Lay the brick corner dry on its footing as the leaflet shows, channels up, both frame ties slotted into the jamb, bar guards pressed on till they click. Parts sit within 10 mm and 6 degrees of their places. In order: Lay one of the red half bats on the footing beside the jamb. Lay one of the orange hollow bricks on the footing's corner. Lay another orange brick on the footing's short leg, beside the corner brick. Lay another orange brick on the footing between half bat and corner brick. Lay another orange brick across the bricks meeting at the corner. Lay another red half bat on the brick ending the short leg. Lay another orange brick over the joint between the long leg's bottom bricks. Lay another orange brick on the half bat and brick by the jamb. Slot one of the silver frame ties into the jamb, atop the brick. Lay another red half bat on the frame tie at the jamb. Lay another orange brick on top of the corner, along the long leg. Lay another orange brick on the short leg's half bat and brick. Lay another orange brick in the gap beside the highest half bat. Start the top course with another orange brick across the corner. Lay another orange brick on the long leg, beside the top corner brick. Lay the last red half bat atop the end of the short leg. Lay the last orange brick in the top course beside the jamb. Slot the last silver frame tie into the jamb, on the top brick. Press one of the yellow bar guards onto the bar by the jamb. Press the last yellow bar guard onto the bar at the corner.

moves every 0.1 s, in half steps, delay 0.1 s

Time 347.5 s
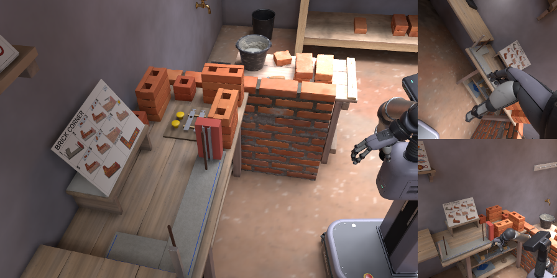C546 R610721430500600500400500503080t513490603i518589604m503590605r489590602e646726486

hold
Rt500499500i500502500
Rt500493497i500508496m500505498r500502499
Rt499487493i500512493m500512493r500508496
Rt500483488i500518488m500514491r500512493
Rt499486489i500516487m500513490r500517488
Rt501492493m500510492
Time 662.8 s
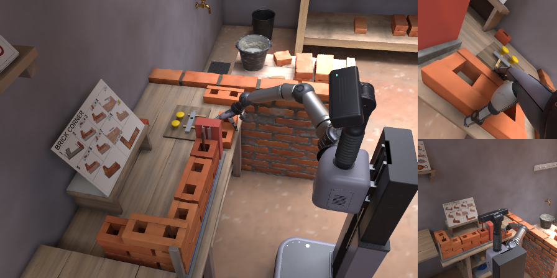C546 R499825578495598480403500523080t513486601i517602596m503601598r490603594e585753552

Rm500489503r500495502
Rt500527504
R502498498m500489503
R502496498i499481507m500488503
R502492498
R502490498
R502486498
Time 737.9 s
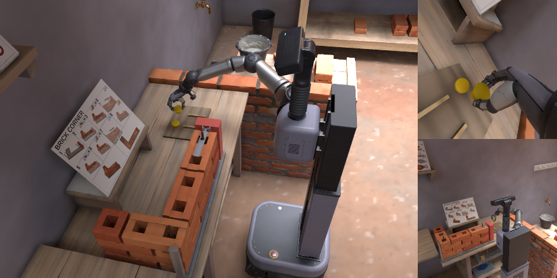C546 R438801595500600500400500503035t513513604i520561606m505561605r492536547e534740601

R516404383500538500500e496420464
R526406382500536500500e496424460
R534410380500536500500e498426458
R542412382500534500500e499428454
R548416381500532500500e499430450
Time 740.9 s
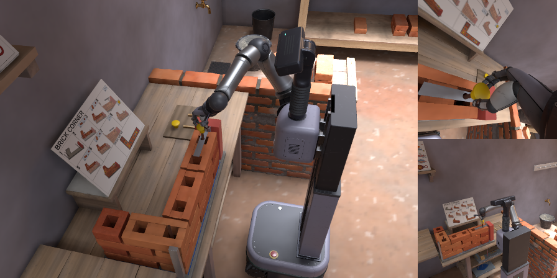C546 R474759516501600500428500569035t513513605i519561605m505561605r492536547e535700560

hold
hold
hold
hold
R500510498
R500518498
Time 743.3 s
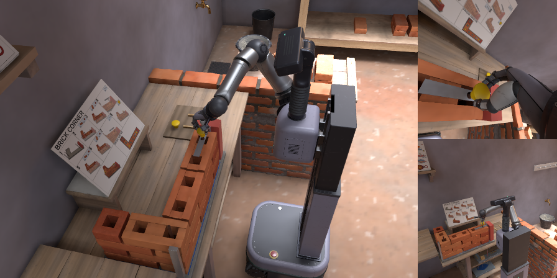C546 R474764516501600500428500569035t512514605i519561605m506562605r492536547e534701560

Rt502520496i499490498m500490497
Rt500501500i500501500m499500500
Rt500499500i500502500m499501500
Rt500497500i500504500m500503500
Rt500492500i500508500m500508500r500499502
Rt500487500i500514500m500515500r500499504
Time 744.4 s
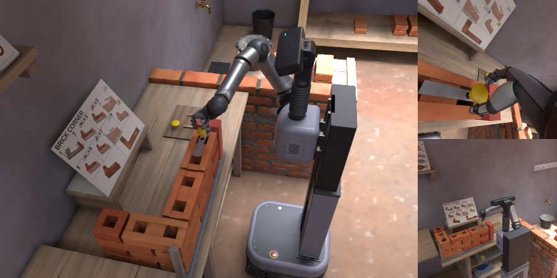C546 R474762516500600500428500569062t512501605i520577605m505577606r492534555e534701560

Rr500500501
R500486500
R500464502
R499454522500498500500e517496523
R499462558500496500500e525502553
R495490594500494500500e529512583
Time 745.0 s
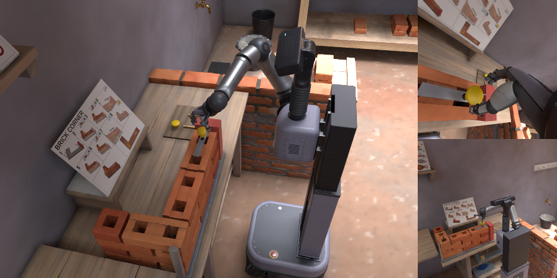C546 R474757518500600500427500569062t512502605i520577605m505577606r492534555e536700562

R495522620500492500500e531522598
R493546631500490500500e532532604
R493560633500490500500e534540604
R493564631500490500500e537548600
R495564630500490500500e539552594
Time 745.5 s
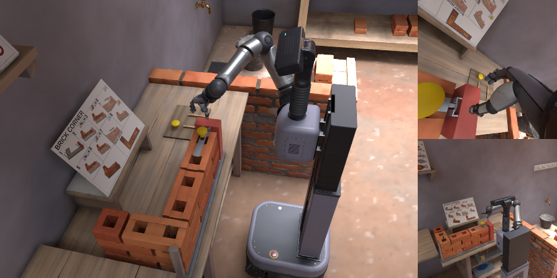C546 R472764544500600500423500564062t512502605i520577605m505577606r492534555e543706583

R495564630500490500500e543558590
R495564630500492500500e545562584
R495564630502492500500e546566578
R493564631502492500500
R493562631502490500500
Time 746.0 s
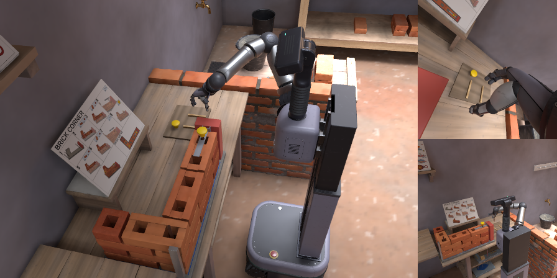C546 R471777570500600500419500559062t512502605i520577605m505577606r492534555e552719599

R493564631500490500500
R493564631500490502500
R495564632500490502500
R495562632502492502500e538564536
R495562632502492500500
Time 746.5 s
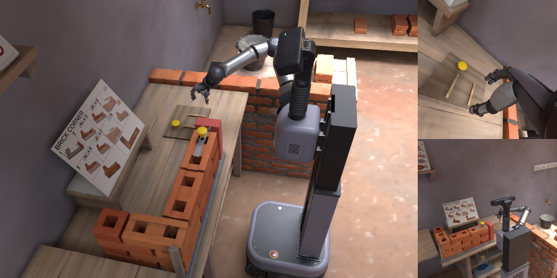C546 R470790597500600499415500553062t512502605i519577605m505577606r492534555e560731609

R493564631502492500500
R493564631500490500500
R493562631500490502500
R493562633500490502500
R493562633502492502500
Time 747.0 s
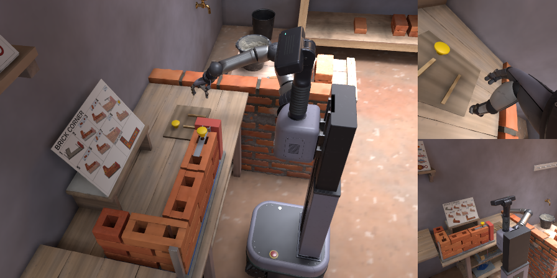C546 R468803623500600499412501547062t512502605i519577605m505577606r492534555e562740612

R493560631502492500500
R494554618502492500500
R495544598502492502500
R498530566
R498516536
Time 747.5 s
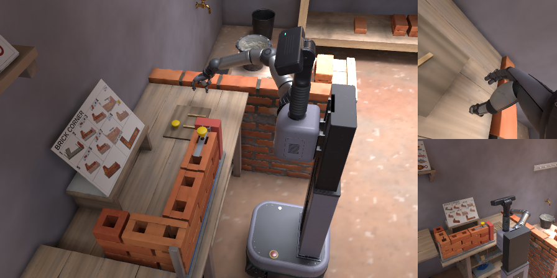C546 R467814646500600499409500542062t512502605i519577605m505577606r492534555e555746612

hold
hold
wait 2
B500501500
B502507500
B505518500
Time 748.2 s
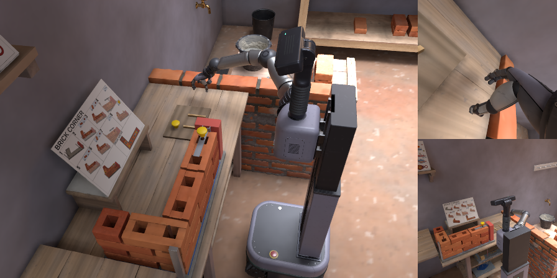C546 R467815648499600500409500542062t512502605i519577605m505577606r492534555e553747611

B509531500
B512543501
B514553501
B516559501
B518563501
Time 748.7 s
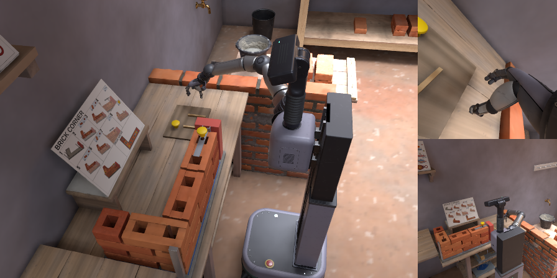C546 R456815629500600500409500542062t512502605i519577605m505577606r492534555e542747590

R502498500 B518564501
B517562501
B515557501
B514549500
B511539500
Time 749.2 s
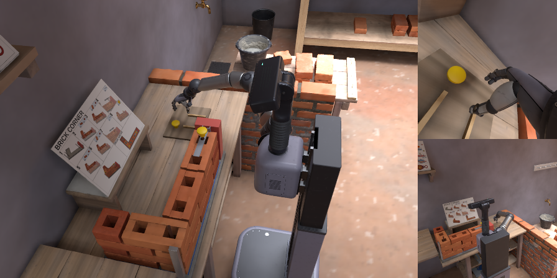C546 R440814601500600500409500542062t512502605i519577605m505577606r492534555e526747563

B508527500
B504514501
hold
hold
hold
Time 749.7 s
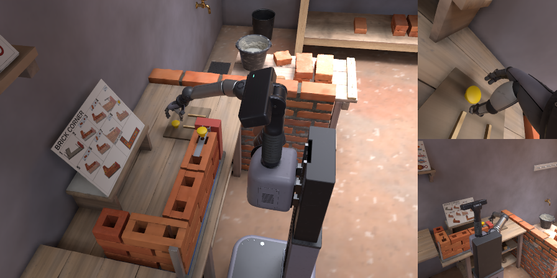C546 R435815592500600500409500542062t512502605i519577605m505577606r492534555e522747556

hold
hold
hold
hold
R496518498
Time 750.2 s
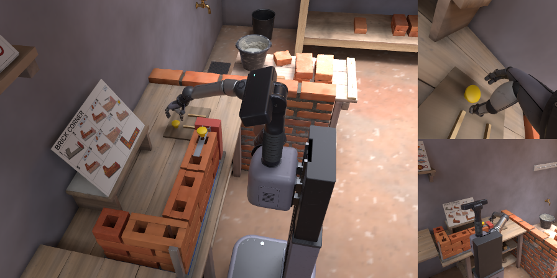C546 R435815592500600500409500542062t512502605i519577605m505577606r492534555e522747556

R492538498
R492552498
R496554498
R500538498
hold
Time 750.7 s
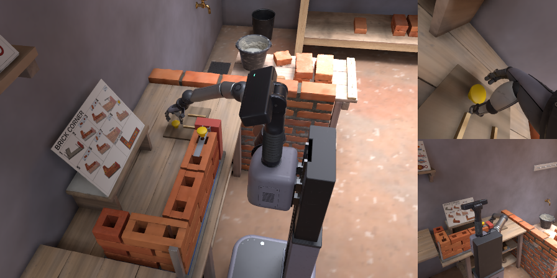C546 R434822592500600500409500542062t512502605i519577605m505577606r492534555e518750556

hold
hold
hold
Rt501504500i500495500m500495500
hold
Rt500504500i500495500m500495500
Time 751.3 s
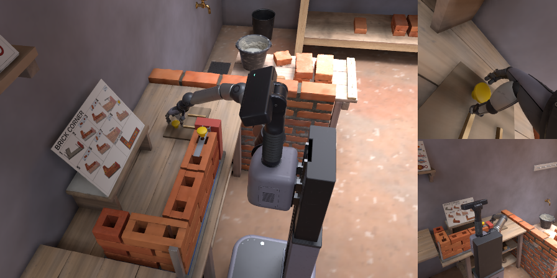C546 R434824592500600500409500542058t512503605i519574605m505574606r492534555e518751555

Rt500504500i500495500m500495500
Rt500504500i500495500m500495500
Rt500504500i500495500m500495500
Rt500504500i500495500m500495500
Rt500504500i500495500m500494500
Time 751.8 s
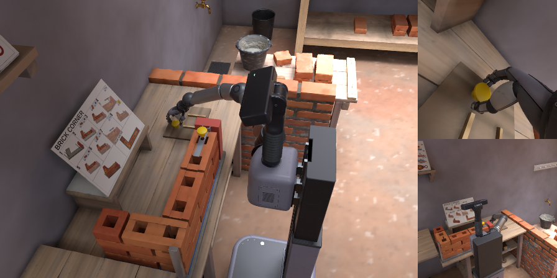C546 R434824592500600500409500542045t513509605i519566605m505567606r492534555e518751555

Rt500504500i500495500m500494500
Rt500504500i500495500m500494500
Rt500499500i500495500m500500499
Rt501513498i500495499m500493498r500500499
Rt502528493i499489497m500487495r500500498
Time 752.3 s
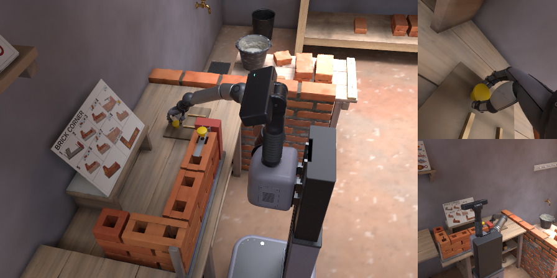C546 R434824592500600500409500542038t513510605i520560606m505562605r492534555e518751555

Rt503534491i499487496m500485495r500500497
Rt502531491i498486496
R500496498t502533490i498484496m499482494r500500498
R500492498r500500498
R500488498t503534489i498483495m500482493r500500498
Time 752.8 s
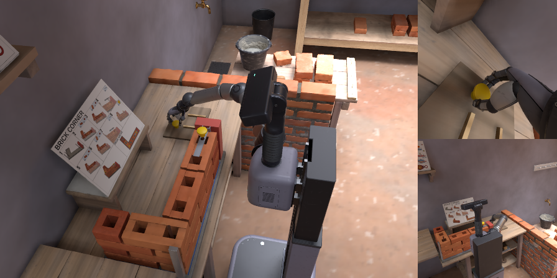C546 R434824592500600500409500542034t513513604i520560605m504561606r492534552e518751555

R502484498
R502480498t503535488m500482493r500500498
R502476498t503536488i498483495m499481493r500500498
R500474498t503537487i498482494r500501498
R500466494m500481492
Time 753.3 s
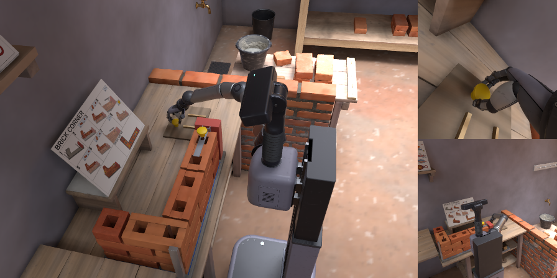C546 R434821592500600500409500542034t513513605i520560605m505561606r492534549e519749556

R497452486500498498500
R494442462500492498500r500501499
R490438426500484500500e524470503
R484440395500478500500e526468501
R481442373500474500500e522468499
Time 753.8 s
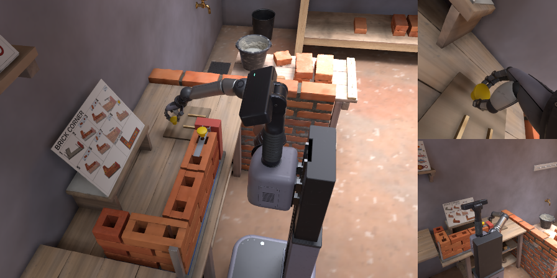C546 R432811583500600500406500535034t512513605i520559605m506561605r492535547e523744556

R479442367500472500500e512468495
R479444363500470500500e504470494
R481444363500470500500
R483446363500472500500
R487446363500472500500
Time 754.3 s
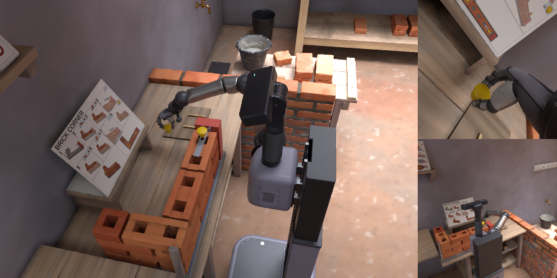C546 R428800557500600500401500517034t512513605i520559605m506561605r492535547e523737554

R488446360500472500500
R492446360500472500500t505538486r500501499e483466481
R494446362500472500500e479468479
R498448362500472500500e477468477
R500448362498472500500e475464473
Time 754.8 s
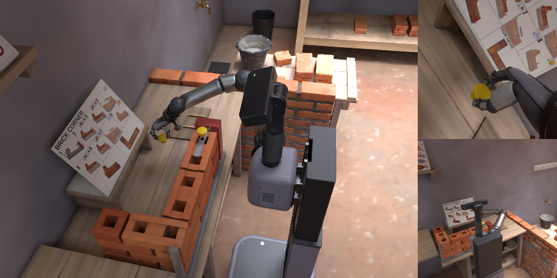C546 R426789530500600501400500497034t514513605i520559605m506561605r492536547e520730550

R504448360498472498500e472462469
R506450359500474498500e470462468
R510448359500474500500
R512450361500474500500
R514450361498474500500
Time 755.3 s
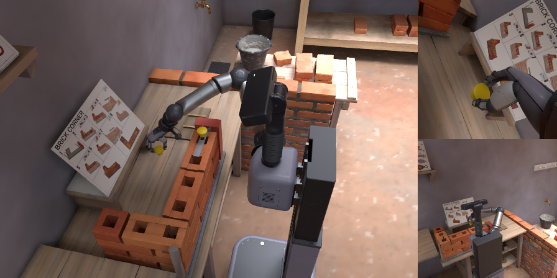C546 R427779502500600500402500479034t514513605i520559605m506561605r492536546e514722544

R516452361498474500500
R518452361500474500500e467464450
R522452361500474500500e467468448
R524452360500474500500e467470444
R527454362500476500500e467468440
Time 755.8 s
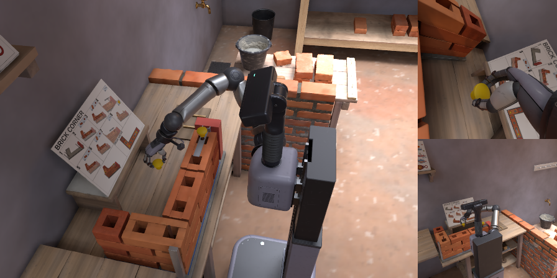C546 R430770475500600500407500462034t514513605i520559605m506561605r492536546e507714533

R529454362500476500500e468470436
R531454362498476500500e468470434
R533454362498476500500e470474430
R535456362498476500500e470476426
R537456362500476500500e472480421
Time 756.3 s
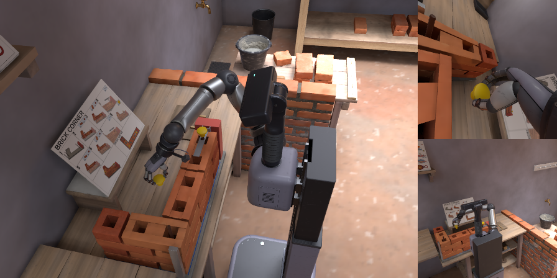C546 R436761448500600500415500448034t514513605i520559605m506561605r492536546e501708520

R539456362500476500500e474482419
R539456364500476500500e475486415
R539458364500478500500e477490411
R539462366498478500500
R539470366498478500500
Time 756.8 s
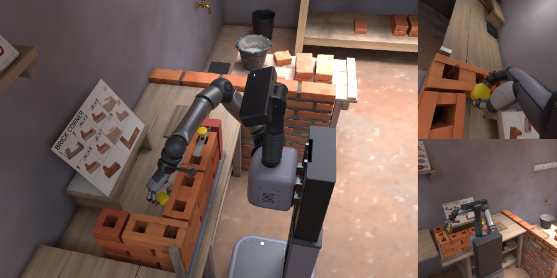C546 R443752421500600501424501435034t514513605i520559605m506561605r492536546e496706502

R532490388498480500500
R522520425t503537487m499481493
R512534461
hold
hold
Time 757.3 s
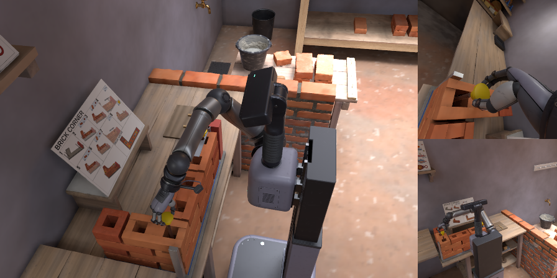C546 R447754406500600500430500428034t514513605i520559605m506561606r492536546e493706491

hold
hold
R500500500
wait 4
R500500500
R500500502
hold
hold
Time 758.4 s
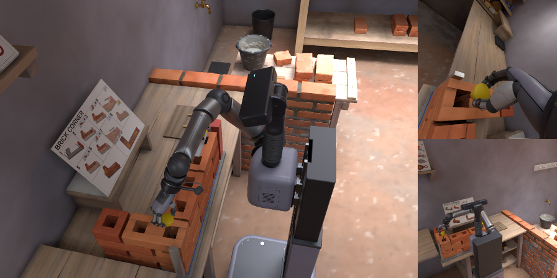C546 R447755406500600500430500428034t514513605i520559605m506561606r492536546e493706492

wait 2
R500512496
R500524494
R500532496
R500528496
R502520500
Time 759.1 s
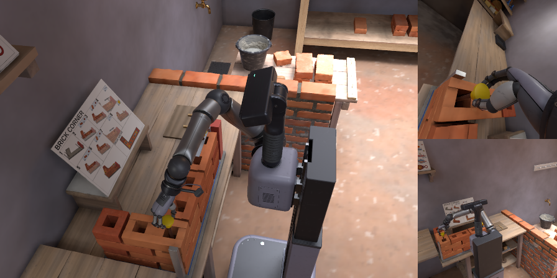C546 R447758405500600500430500428034t514513605i520559605m506561606r492536546e493707491

R502510500e492506502
Rt502537487e494506504
hold
hold
hold
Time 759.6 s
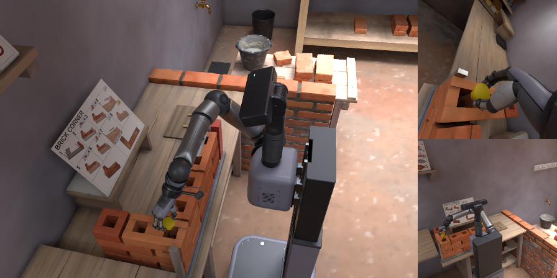C546 R447760405500600500430500428034t513513605i520559605m506561606r492536546e492707491

R500508500
R500518500
R500528500
R502530498
R502530500
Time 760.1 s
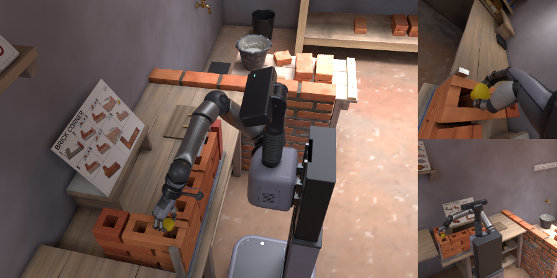C546 R447763405500600500430500428034t513513605i520559605m506561606r492536546e492708491

R500530500
hold
hold
R498520500
R498512500
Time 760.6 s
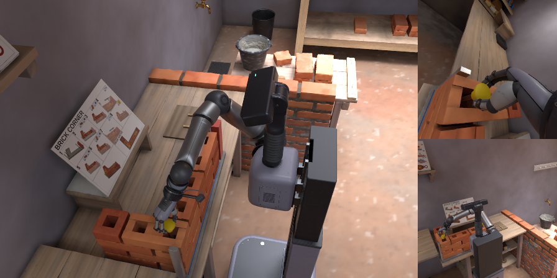C546 R447764405499600499430499428034t513513605i520559605m506561605r492536546e492708491

R498504500
R498498502
R498492502502498500500
R500486502
hold
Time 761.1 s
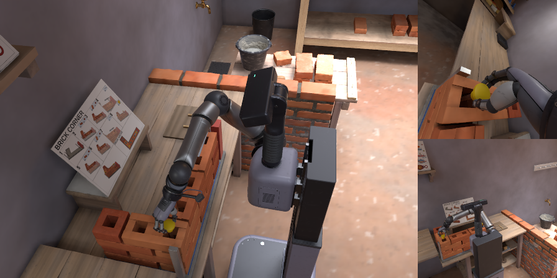C546 R447764405500600500431500428034t513513605i520559605m506561606r492536546e492708491

hold
R500488502
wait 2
Rt501520496i499491498m499490497
Rt499500500i500499500m500499500
Rt500499500i500501500m500501500
Rt500498500i500503500m500503500
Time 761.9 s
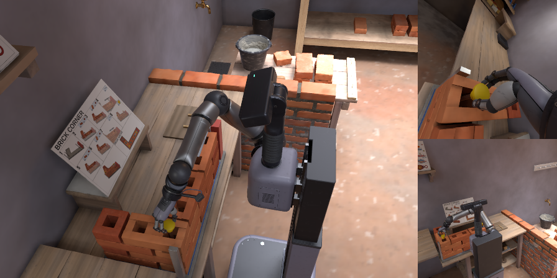C546 R447763405500600500431500428037t513511605i521560605m505562606r492536546e492707491

Rt500497500i500504500m500504500
Rt500494500i500508500m500507500r500499502
Rt500489499i500514500m500513499r500499504
Rt500492500i499512500r500499504
Rt500496500r500499505
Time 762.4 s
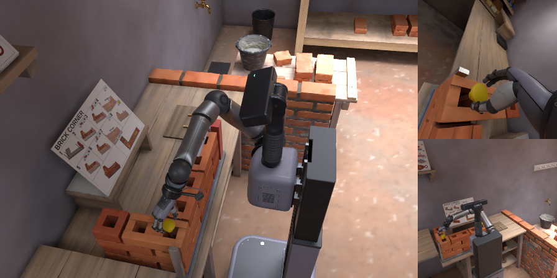C546 R447762406500600500431500428056t513503604i521572606m505573606r492535549e492707491

Rr500499504
Rr500499504
hold
R500486498
R500464498
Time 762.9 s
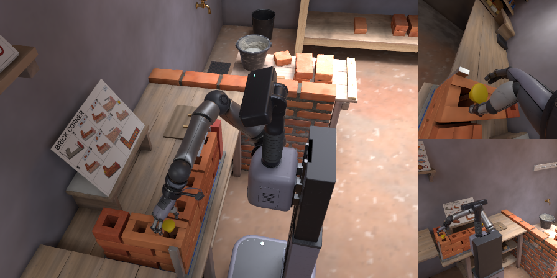C546 R447762406500600500431500428063t513501605i520577605m505577605r492534555e492707491

R506436498
R518414495e514484503
R545410490e526476501
R579422480e540466498
R609440472e554458495
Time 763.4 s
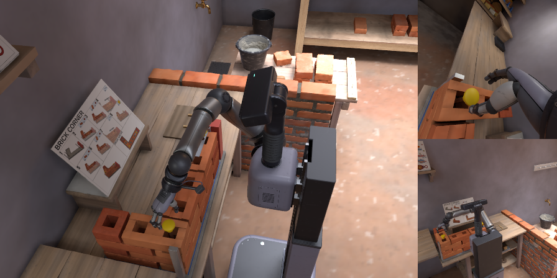C546 R451749405500600500431500428063t513501605i520577605m505577605r492534555e496704491

R629454469e560456493
R623464471
R601472476
R569482482
R540490490
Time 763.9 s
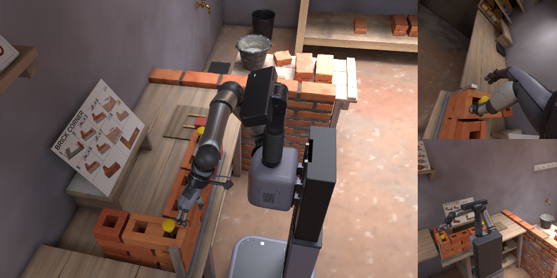C546 R473740399499600500431500428063t513501605i520577605m505577605r492534555e507696489

hold
hold
hold
hold
hold
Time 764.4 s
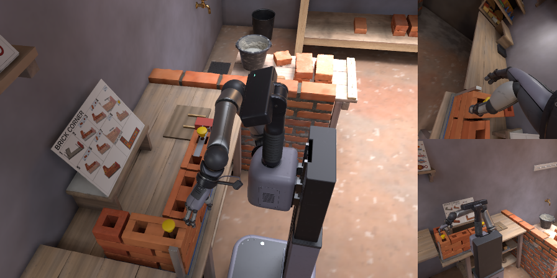C546 R476740398500600500431500428063t513501605i520577605m505577605r492534555e508696489

hold
hold
hold
hold
hold
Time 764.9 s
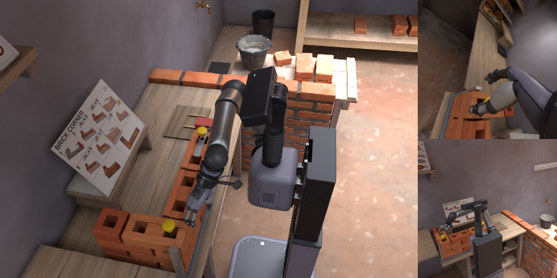C546 R476740398500600500431500428063t513501605i520577605m505577605r492534555e508696489

done
